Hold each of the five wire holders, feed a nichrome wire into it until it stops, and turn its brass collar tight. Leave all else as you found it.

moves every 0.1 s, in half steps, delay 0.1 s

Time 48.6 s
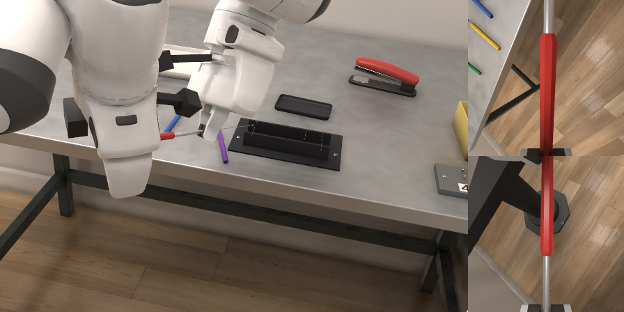C534 R501597408475583450466541584007e557511330 L470596398481587547533550420008e386486338

R501500498469500487500 L499500502533500514500
R501500498470500489500 L499500502533502514500
R501500498468500489500 L500498500536502513500
R499500497468500489500 L500498500536500513500
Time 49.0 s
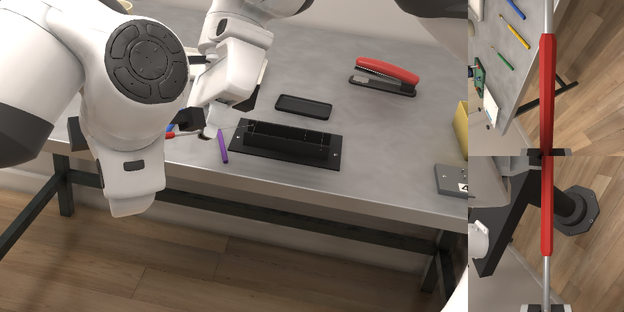C534 R501597408483570431471563572007e553522339 L470596398472568568525573437008e390488343

R501500498470500489510 L500498500531500513500
R502502496482500492509 L503498499520502509500
R499502497
L501498498
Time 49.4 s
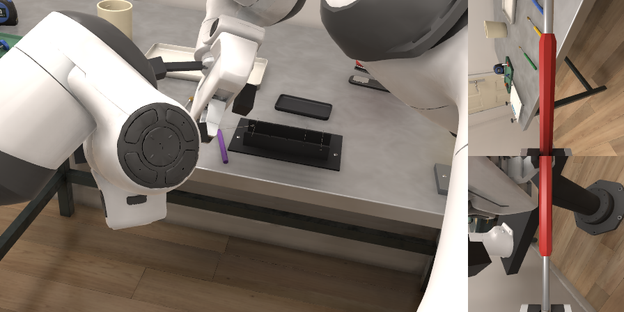C534 R501597407487559420477576560007e547533345 L470595398468552580519586452008e395491347

hold
hold
hold
hold
R500494504 L498502499493498497500
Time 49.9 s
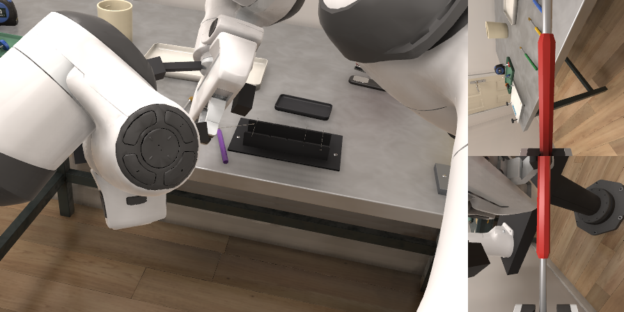C534 R501597407487559420476576560016e546534346 L470595398469552580519586452008e395491347

R502488512 L498502499485498494500
R503478519499498502500 L500500500476500490500
R505470524503494503500 L500500500467500486500
R503466519511486505500 L500502500463500484500
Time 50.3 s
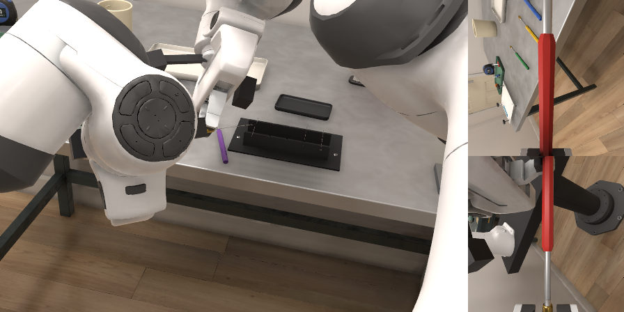C534 R501594410487559420475576560016e544536347 L470595398470561573523579443008e392490345

R500468511516480509500 L500500500463500484500
R500472504519474510500 L499500502465498485500
R503480503521472511500 L499504508468494484500
R503484503523472512500 L494508526474486485500
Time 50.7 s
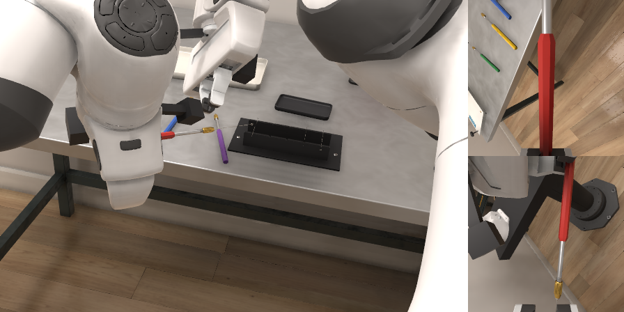C534 R502588412493565425465569563016e542533345 L470595398477580556530560426008e387487340

R505494509523474512500 L490512544483476484500
R511506526523474512500 L488520560485470485500e490514559
R517520546524472510500 L486524570487468486500e488520569
R526530563524472510500 L483524575487468486500
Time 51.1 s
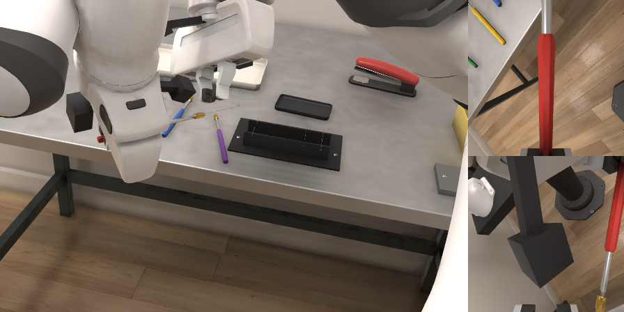C534 R503586415502579438442551563016e545525342 L468598406482591536550540423008e386489347

R527534570523472512500 L484522574489468485500
R531536576523474512500 L484522574489468485500
R530538578523474512500 L482524573487470486500
R533536577523472512500 L484526574487468486500
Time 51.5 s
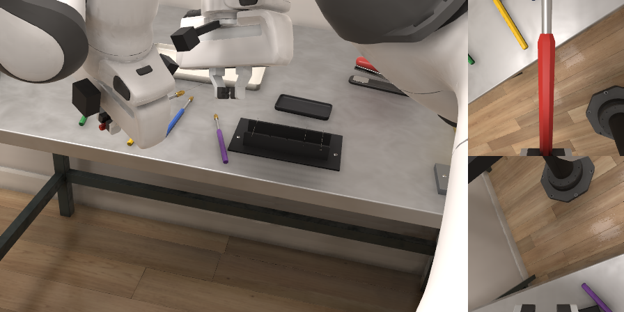C534 R509593431506589454425534556016e544530344 L465604423485596522572526435008e383494361

R530538578524472510500 L483530575489468485500
R530538578524474510500 L484540574489468485500
R528538577523474512500 L486550570489468485500e486552564
R532540579525474513500 L488558560488472486500
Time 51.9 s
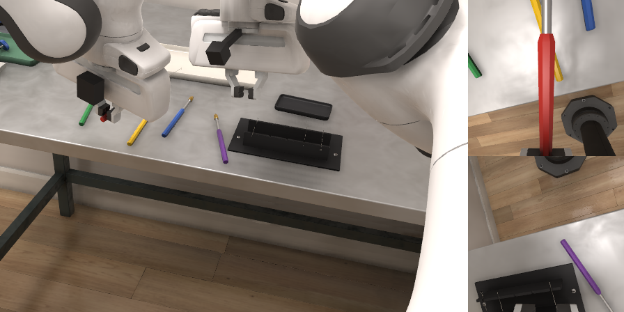C534 R516601448505596471411518543016e542540348 L461610440492599509588511454008e381502374

R528544573526474511500 L491556546490476487500
R523548559522476509500 L498548525497486492500
R515554546517482507500 L500540506499494497500
R507544525511490505500 L503526499
